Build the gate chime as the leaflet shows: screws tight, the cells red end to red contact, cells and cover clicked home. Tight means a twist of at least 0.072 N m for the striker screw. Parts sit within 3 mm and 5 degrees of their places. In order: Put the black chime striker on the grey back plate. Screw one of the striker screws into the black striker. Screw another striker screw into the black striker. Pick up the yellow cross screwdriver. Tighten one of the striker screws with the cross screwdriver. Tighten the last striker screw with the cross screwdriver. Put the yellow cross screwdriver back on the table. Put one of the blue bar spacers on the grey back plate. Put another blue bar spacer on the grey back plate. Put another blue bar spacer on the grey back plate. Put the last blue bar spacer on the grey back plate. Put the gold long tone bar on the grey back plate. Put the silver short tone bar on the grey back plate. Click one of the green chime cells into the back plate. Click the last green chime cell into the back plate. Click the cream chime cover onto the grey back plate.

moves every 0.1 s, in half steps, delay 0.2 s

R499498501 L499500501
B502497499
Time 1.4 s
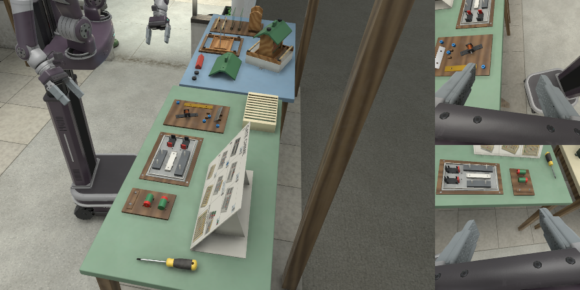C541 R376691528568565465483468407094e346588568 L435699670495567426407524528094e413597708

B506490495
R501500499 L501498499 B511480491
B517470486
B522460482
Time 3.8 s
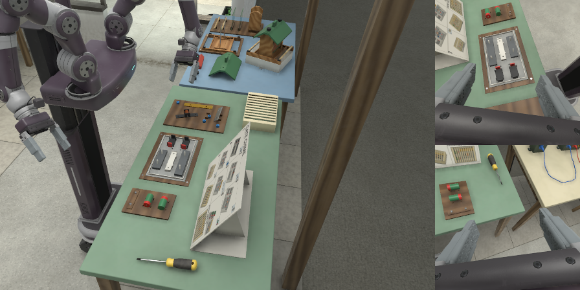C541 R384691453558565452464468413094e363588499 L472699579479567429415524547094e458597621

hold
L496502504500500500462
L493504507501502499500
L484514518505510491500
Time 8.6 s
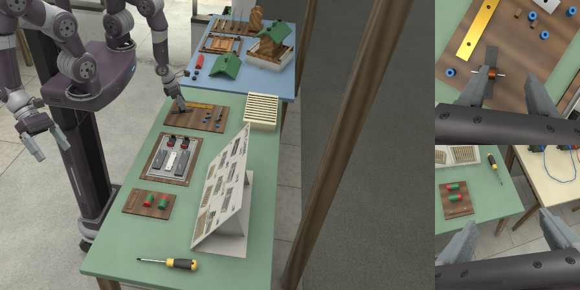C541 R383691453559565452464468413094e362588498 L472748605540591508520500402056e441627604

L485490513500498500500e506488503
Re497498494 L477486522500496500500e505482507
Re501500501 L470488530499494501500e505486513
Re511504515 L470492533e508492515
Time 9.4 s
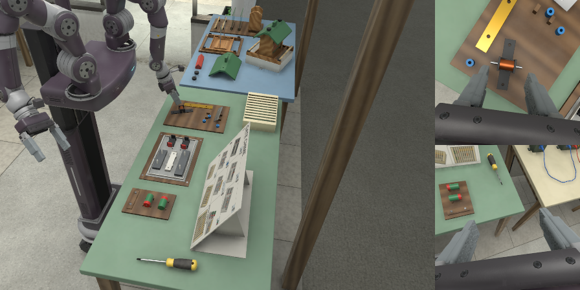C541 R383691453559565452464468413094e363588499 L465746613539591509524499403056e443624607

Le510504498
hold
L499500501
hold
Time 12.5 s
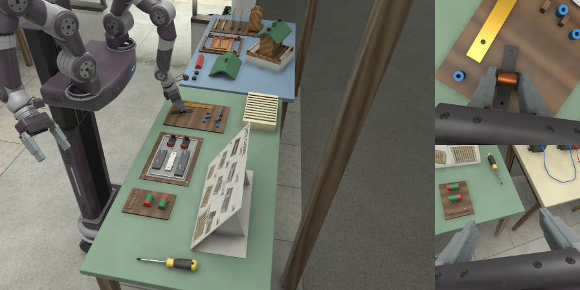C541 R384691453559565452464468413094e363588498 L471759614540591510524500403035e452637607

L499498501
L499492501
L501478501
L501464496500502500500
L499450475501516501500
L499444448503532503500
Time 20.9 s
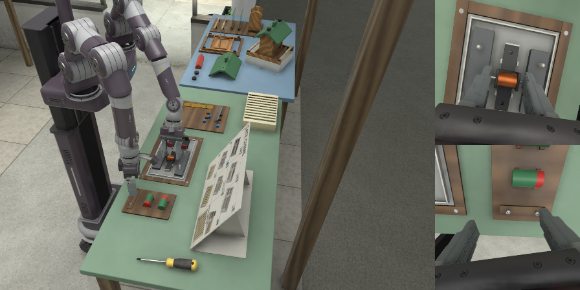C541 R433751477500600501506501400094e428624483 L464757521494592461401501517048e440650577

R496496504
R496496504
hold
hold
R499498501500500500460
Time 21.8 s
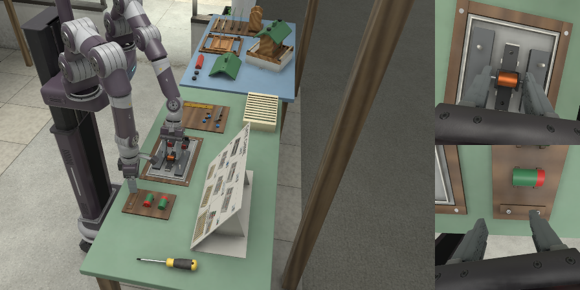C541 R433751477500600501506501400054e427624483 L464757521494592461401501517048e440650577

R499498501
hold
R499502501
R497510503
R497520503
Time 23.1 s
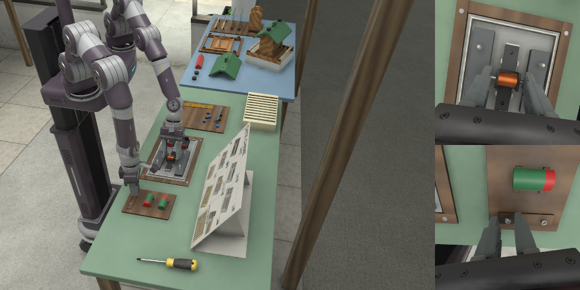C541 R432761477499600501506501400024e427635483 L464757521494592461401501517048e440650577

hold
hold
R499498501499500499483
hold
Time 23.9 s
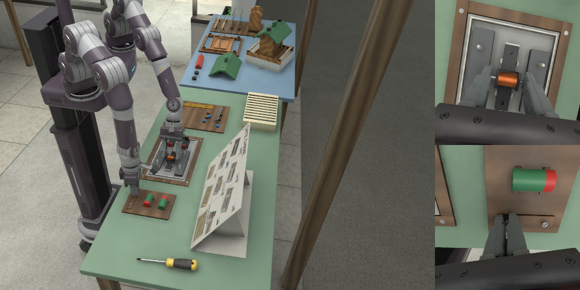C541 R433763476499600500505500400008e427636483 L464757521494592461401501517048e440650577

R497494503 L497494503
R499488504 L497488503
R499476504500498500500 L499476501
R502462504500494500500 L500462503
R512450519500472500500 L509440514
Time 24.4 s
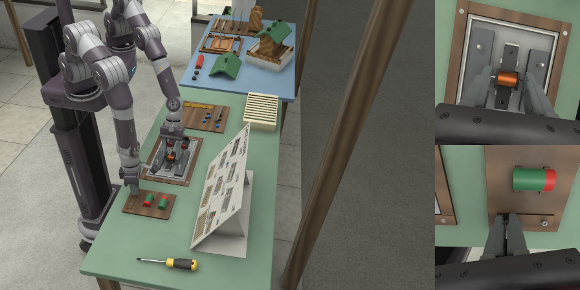C541 R432762477499600500505500400008e427635483 L464756521494592461401501517048e440649577

R526444537500444500500 L523428529
R534456549501418499500 L545438552499500501500
R537474555503404500500 L565458575
R540486555501398501500 L575478584499500501500
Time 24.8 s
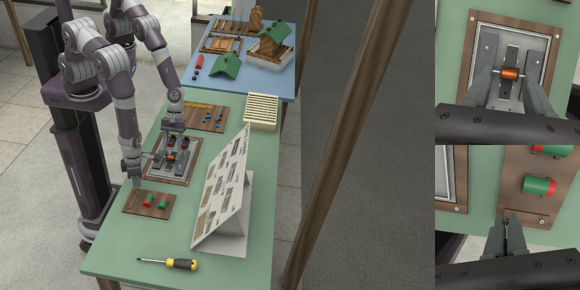C541 R435752480499600500526500403008e430625487 L466745523494592460401501517048e440639580

R541492553500396500500 L579490585499498501500
R538496553501396499500 L578498587
R538496553501398499500 L577502588500500500500
R538498553501398499500 L573504583499500499500e539520543
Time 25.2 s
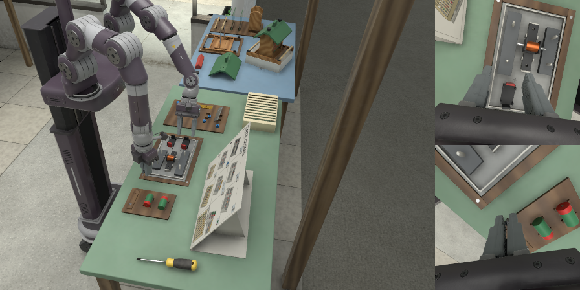C541 R444748491499600500584501446008e438622495 L482739539494591459401501516048e447636590

R540502555503398500500 L568506577e535526542
R540506555501398501500 L558504566
R539512552500402500500 L548504554500500500500
R533526546501422499500 L535504539
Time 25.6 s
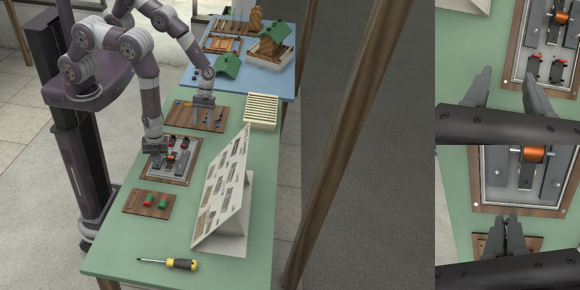C541 R452749502499600501598501519008e445622505 L498740556494590458401501516048e455639600

R529536537501446499500 L523502529
R515536522501472499500 L509500517
R505528507 L506498508
R500518500
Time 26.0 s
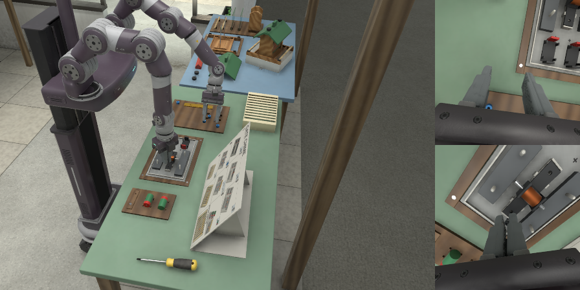C541 R460754512498600500571501570008e452627513 L506741565493590458401500517048e460642604

R500508497 L499498501
R500502500
hold
hold
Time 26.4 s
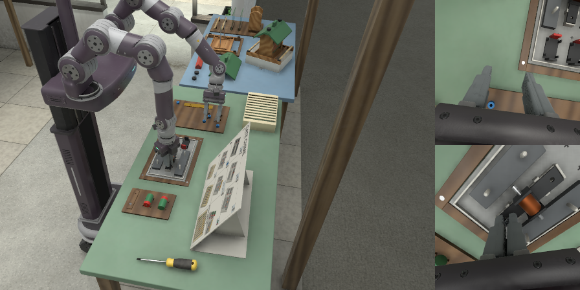C541 R461759512499600501568500573008e452632514 L507741566493590458401501516048e460643605

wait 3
L497498500
R497500497 L496498499
hold
R497498500
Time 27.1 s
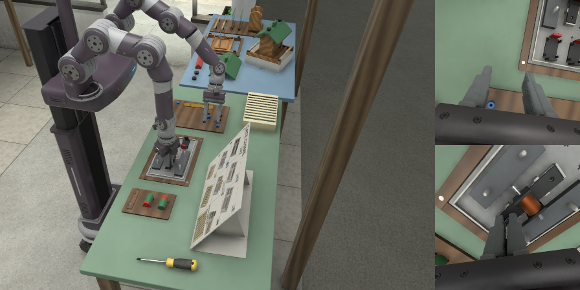C541 R461759512499600501569500573008e452632514 L507741567494591458401501516048e460643605

hold
hold
R496500502497500500500
hold
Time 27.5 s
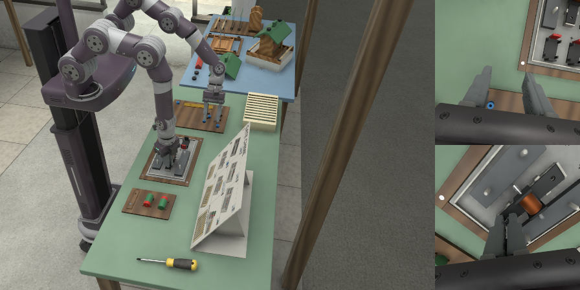C541 R461759512499600501569500573008e452632514 L507741566494591458401501516048e460642605

R496502502
hold
hold
hold
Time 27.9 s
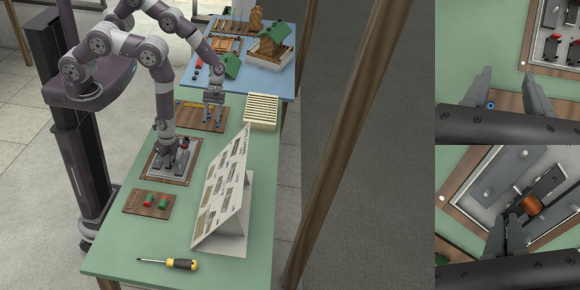C541 R460759512499600500569501573008e454632514 L507741566494590458401501516048e460642605

R497500500
R497502500500500497500
R497502500
R497502500
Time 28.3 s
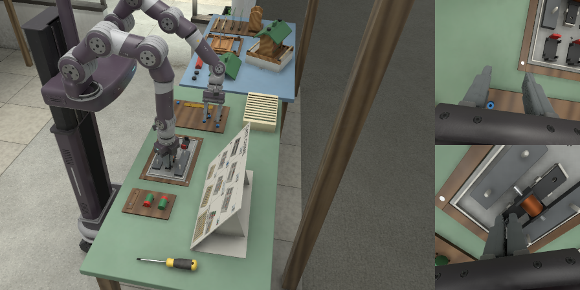C541 R460760512499600500569501573008e454632514 L507741566494590458401501516048e460642605

R497504500
R497506500
R497506500
R497506500
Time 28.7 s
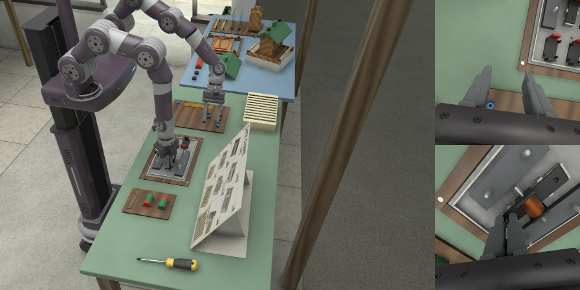C541 R460761512500600500569500573008e452634514 L507741566494590458401501516048e460642605

hold
hold
hold
R499500501500536500500
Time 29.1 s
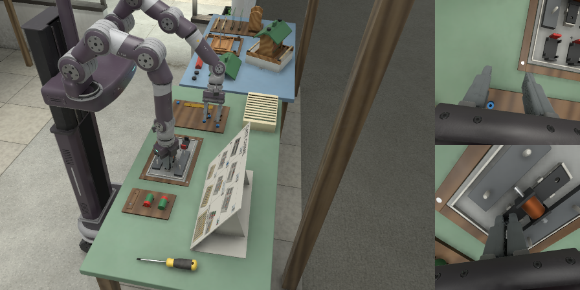C541 R460761512500600500569500573008e452635514 L507741566494590458401501516048e460642605

R499500501500574500500
R499500501501598501500
R499500501503610500500
R497500500501618499500
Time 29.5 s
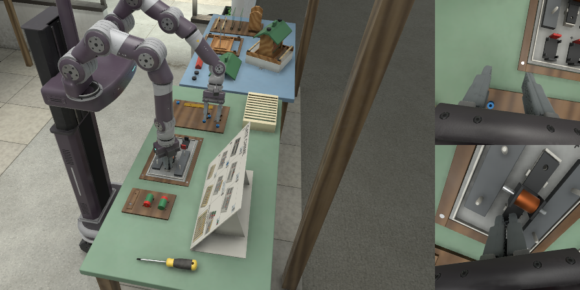C541 R460761512499600500589501545008e452635514 L507741566494591458401501516048e460643605

R497502500500618500500
R497502500500618500500
R497502500500618500500
R496502502501618499500
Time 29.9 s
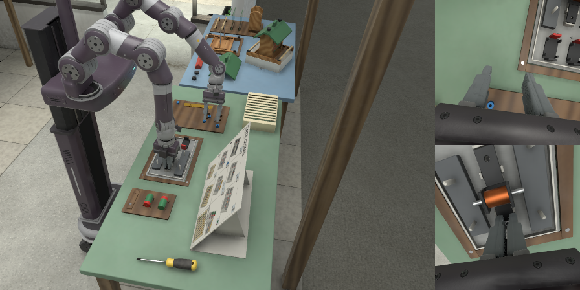C541 R460762512499600500593501463008e452635514 L507741566494590458401501516048e460642605

R496502502501616499500
R496502502500616500500
R497502503501618501500
R497502503501618501500
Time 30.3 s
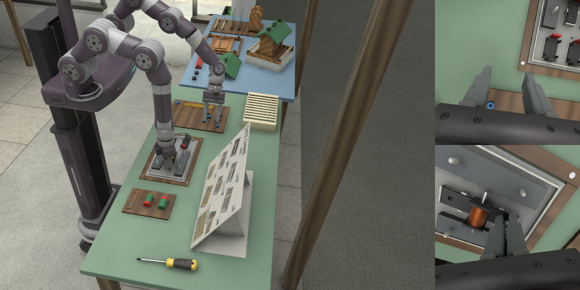C541 R460762512500600501532500405008e451635514 L507741566494590458401501516048e460643605

R497502503501618499500
R497502503501616499500
R497502503500616500500
R499502501501618501500
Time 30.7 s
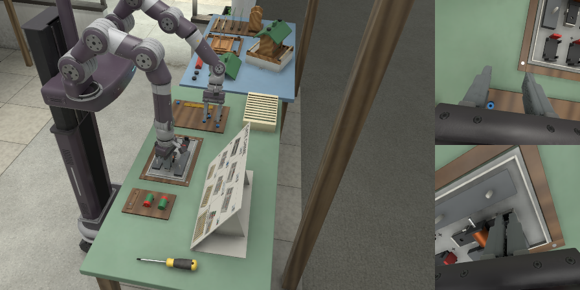C541 R460762512501600500448501414008e451635514 L507741566494591458401501516048e460642605

R499502501503618500500 L499498501
R499502501501616499500
R499502501500616500500
R499502501501618499500
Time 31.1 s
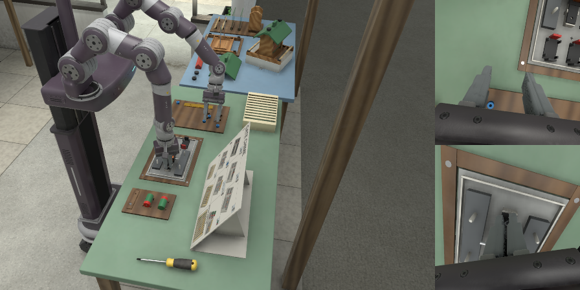C541 R460762512501600500401501483008e451635514 L507740566494590458401501516048e460642605

R499502501501618499500
R499502501503618500500
R499502501503616500500
R500502500500616500500
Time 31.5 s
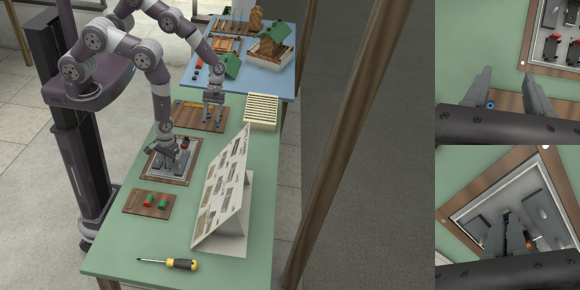C541 R460762512500600499423501564008e449635515 L506740566494590458401501516048e460642605

R500502500500618500500
R499502501501618499500
R499502501501616499500
R499502499501616499500
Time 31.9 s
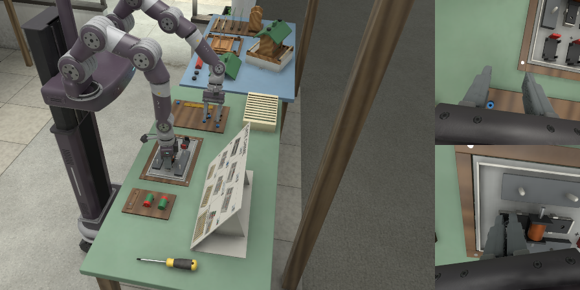C541 R460762512500600499499501600008e448636515 L506740567494590458401501516048e460642605

R499502499500618500500
R497502500500618500500
R497502500500618500500
R497502500500618500500
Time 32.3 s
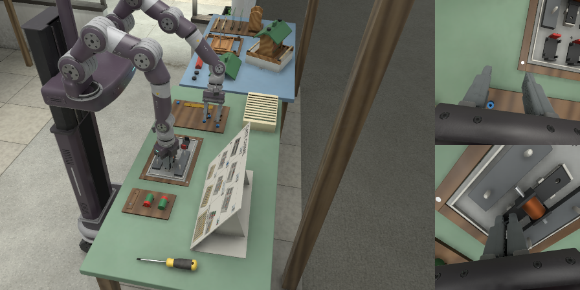C541 R460762512499600500575500566008e449635514 L507740567494590458401501516048e460642605

R497502500500616500500
R497502500500616500500
R497502500503618500500
R497502500503618500500e493506499
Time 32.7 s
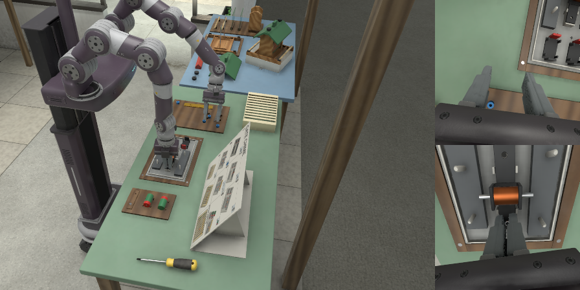C541 R460762512499600500599501486008e452635514 L507740566494590458401501516048e460642605

R497502500500616500500e497504500
R496502502500616500500e501504501
R496502502500618500500e500504500
R496502502500618500500e500504500
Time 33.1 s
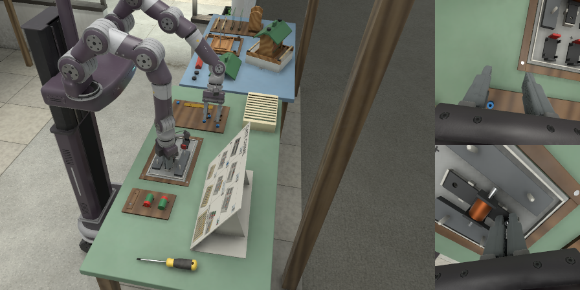C541 R460762512500600501554501416008e451635514 L507740566494590458401501516048e460642605

R496502502501616501500
R496502502503616500500
R496502502501618499500
R496502502500618500500
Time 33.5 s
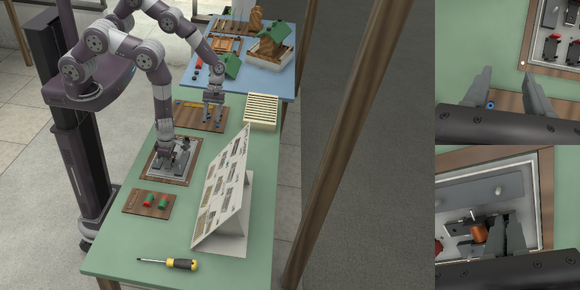C541 R460762512500600501471501404008e451635514 L507740566494590458401501516048e460642605

R496502502501616501500
R499502501501616501500
R499504501500618500500
R499504501501618499500
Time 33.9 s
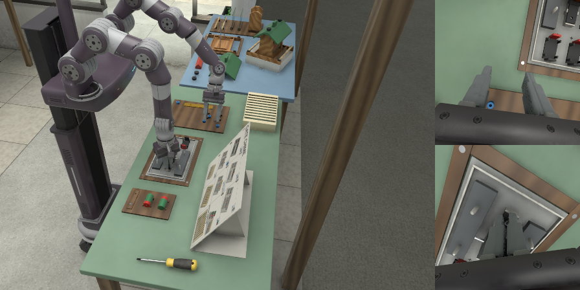C541 R460762512501600500408501460008e450635514 L507740566494590458401501516048e460642605

R499504501501616499500
R499504501503616500500
R499504501503616500500
R499504501500606500500
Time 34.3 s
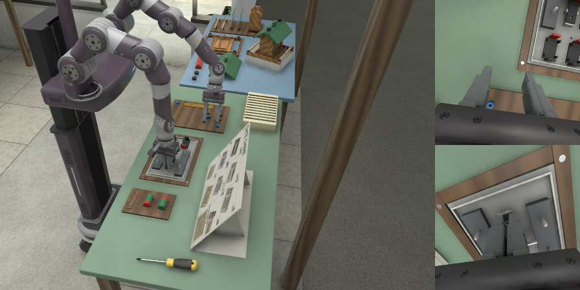C541 R460762512501600499410501544008e450635514 L506740566494590458401501516048e460643605

R499504501500588500500
R499502501501552499500
hold
R500502500500502500500
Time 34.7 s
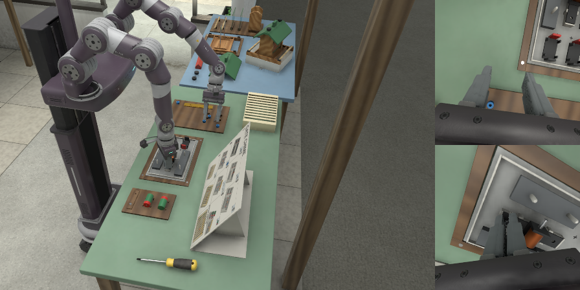C541 R460762512500600499460501592008e450635515 L506740566494590458401501516048e460643605

R500502500500500500500
hold
hold
R499502501500498500508
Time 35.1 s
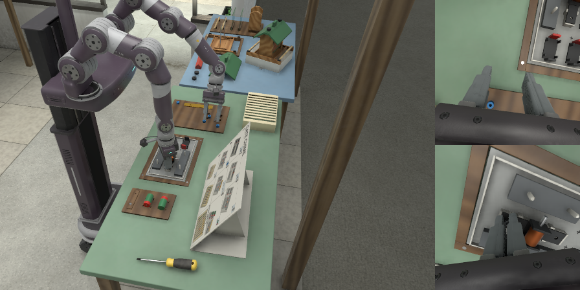C541 R460762512500600499464501593008e450635515 L507740566494590458401501516048e460642605

hold
hold
hold
hold
R497498500
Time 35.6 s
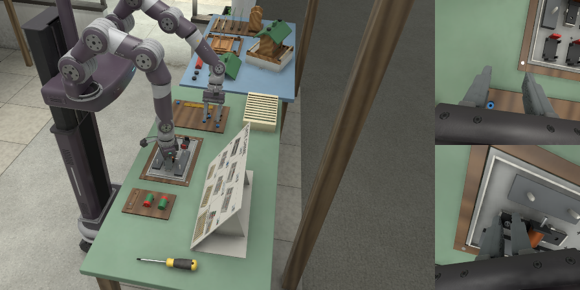C541 R460762512500600499463501593016e450636515 L507741566494591458401501516048e460642605

hold
hold
R499500501500464500500
R499500501500424500500
R499498501500398500500
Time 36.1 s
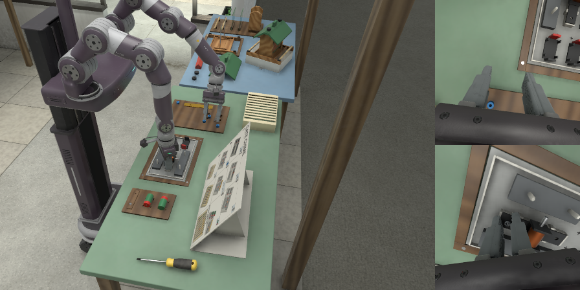C541 R460762512500600499460501592016e450636515 L507740566494590458401501516048e460642605

R497498500499386499500
R497498500499380499500
R497498500499380499500
R499498501497380500500
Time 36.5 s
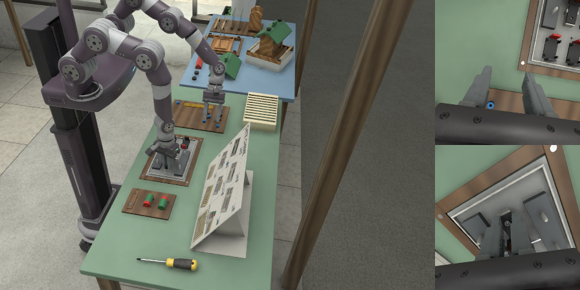C541 R460762512501600500408501538016e450636514 L507741566494590458401501516048e460642605

R499500501497380500500
R499500501500380500500
R497498500500380500500
R497498500499380499500
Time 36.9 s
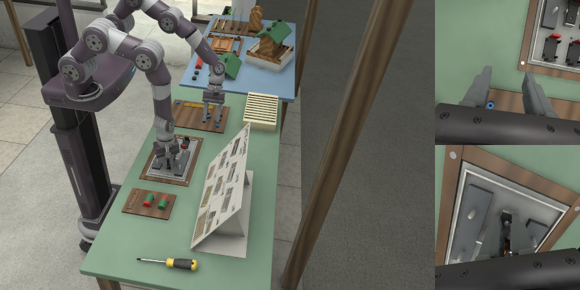C541 R460762512501600500413500452016e450636515 L507740566494590458401501516048e460642605

R497498500497380500500
R497498500499380501500
R499500501500380500500
R499500501500382500500
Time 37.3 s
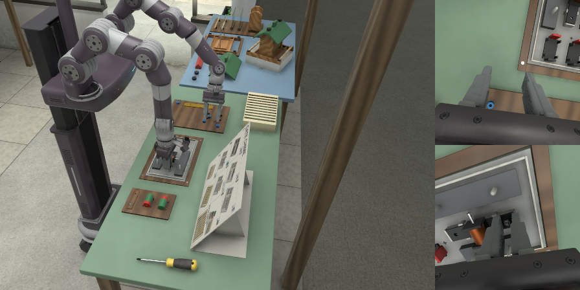C541 R460762512500600500483500401016e450636514 L507740566494591458401501516048e460642605

R499498499499382499500
R497500500499380499500
R499498501500380500500
R497498500499380501500
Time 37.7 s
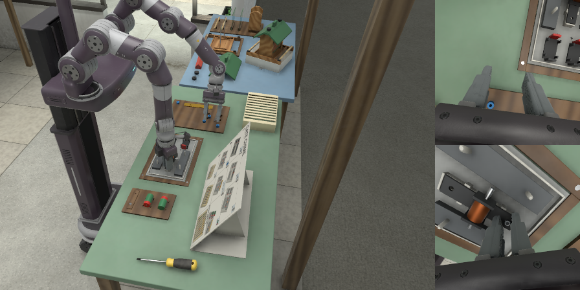C541 R460762512500600500566500425016e451636514 L507741566494590458401501516048e460642605

R497498500499380501500
R499500501500380500500
R499500501500380500500
R497498500499380499500
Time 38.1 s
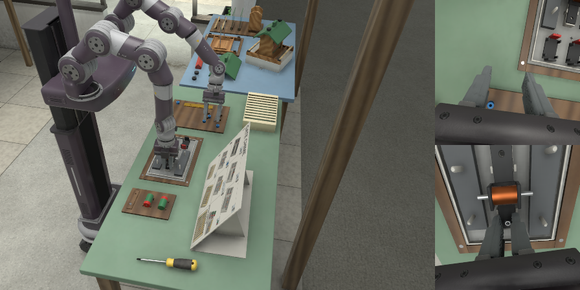C541 R460762512499600500600501504016e452635514 L507741566494591458401501516048e460642605

R497498500499380499500
R497498500499380501500
R497500500499380501500
R499500501497380500500
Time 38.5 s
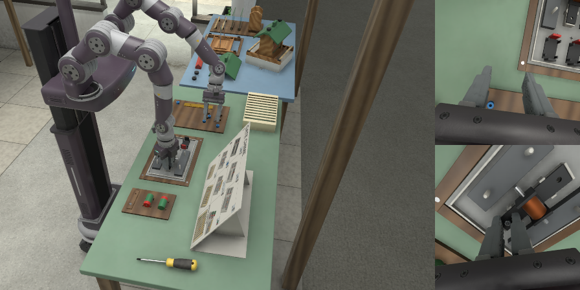C541 R460762512500600500559500581016e453635514 L507740566494590458401501516048e460642605

R499498501497380500500
R497498500497380500500
R497498500499380499500
R500500500500382500500e501500499
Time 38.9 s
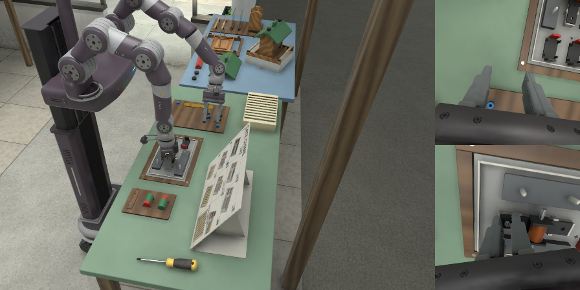C541 R460762512500600499474501597016e450636515 L507740566494590458401501516048e460642605

R499500501499382501500
R499498501499380501500e503500500
R499498501499378499500e501500499
R499500499499380499500e501502499
